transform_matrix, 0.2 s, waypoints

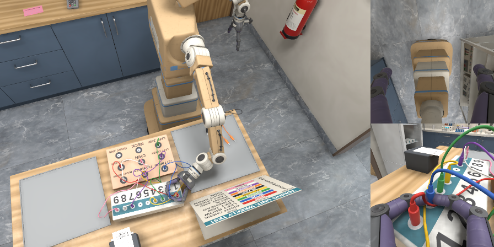R -244 -799 80, -86 -45 -25, -46 89 0, 5, tips 0 -14 130, 0 8 131. L 347 -18 188, 0 0 -100, 0 -100 0, 126, tips 0 75 146, 0 -74 147. Base. Camera -286 -1076 1310, 16 45 -88, 96 -27 3
right matrix: -0.221 -0.463 -0.858 -0.244 -0.114 0.886 -0.449 -0.799 0.969 -0.001 -0.249 0.080; gripper: 0.005; thumb: 0.000 -0.014 0.130; index: 0.000 0.008 0.131
left matrix: 1.000 -0.001 -0.001 0.347 -0.001 -1.000 0.000 -0.018 -0.001 0.000 -1.000 0.188; gripper: 0.126; thumb: 0.000 0.075 0.146; index: 0.000 -0.074 0.147
base: 0.000 0.000 0.000

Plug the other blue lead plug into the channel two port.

right matrix: -0.229 -0.464 -0.856 -0.243 -0.120 0.886 -0.448 -0.799 0.966 0.001 -0.258 0.082; gripper: 0.000; thumb: 0.000 0.000 0.121; index: 0.000 -0.015 0.114
left matrix: 1.000 0.000 -0.001 0.347 0.000 -1.000 0.001 -0.019 -0.001 -0.001 -1.000 0.188
